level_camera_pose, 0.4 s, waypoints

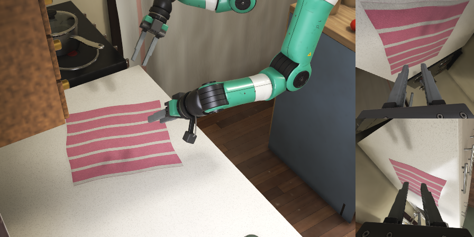R -132 855 1264, -40 65 -65, 86 51 -2, 27. L -65 858 977, -57 68 46, -82 -43 -39, 27. Base. Camera 966, -1 66 75, 100 1 0
R467714566460565435586551498027 L484714494443568546418457461027 B500500500

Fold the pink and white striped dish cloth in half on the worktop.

R474721562495589455595518524027 L489721496474589537405483475027
